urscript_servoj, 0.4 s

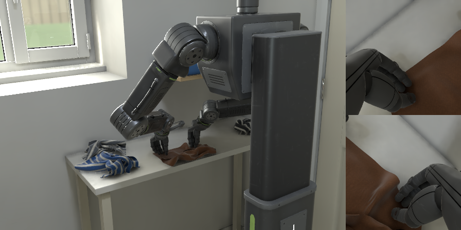R joints 23 28 -59 93 5 -60 63, 475 -92 814, -4 7 -100, 100 0 -4, 10, tips 12 28 104, 18 51 105, 3 51 105, -10 51 102, -23 53 92. L joints 31 27 -69 88 13 -51 66, 487 51 814, -5 -17 -98, -99 10 4, 10, tips 12 -28 105, 18 -50 105, 3 -51 105, -11 -51 102, -24 -53 92. Torso joints 851. Base. Camera -798 792 1420, 82 -50 -29, -53 -85 -3
servoj([0.4031, 0.4877, -1.0372, 1.6175, 0.0938, -1.0462, 1.0994]) # right
rq_move(224) # right
set_thumb([0.012, 0.028, 0.104]) # right
set_index([0.018, 0.051, 0.105]) # right
set_middle([0.003, 0.051, 0.105]) # right
set_ring([-0.010, 0.051, 0.102]) # right
set_little([-0.023, 0.053, 0.092]) # right
servoj([0.5456, 0.4714, -1.2028, 1.5291, 0.2201, -0.8860, 1.1532]) # left
rq_move(223) # left
set_thumb([0.012, -0.028, 0.105]) # left
set_index([0.018, -0.050, 0.105]) # left
set_middle([0.003, -0.051, 0.105]) # left
set_ring([-0.011, -0.051, 0.102]) # left
set_little([-0.024, -0.053, 0.092]) # left
set_torso([0.851])
set_base([0.000, 0.000, 0.0000])

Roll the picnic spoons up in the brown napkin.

servoj([0.4017, 0.4821, -1.0383, 1.6017, 0.0908, -1.0347, 1.0994]) # right
rq_move(221) # right
set_thumb([0.013, 0.028, 0.104]) # right
set_index([0.018, 0.050, 0.105]) # right
set_middle([0.004, 0.052, 0.106]) # right
servoj([0.5421, 0.4636, -1.2031, 1.5138, 0.2116, -0.8766, 1.1544]) # left
rq_move(221) # left
set_thumb([0.013, -0.028, 0.105]) # left
set_index([0.018, -0.051, 0.105]) # left
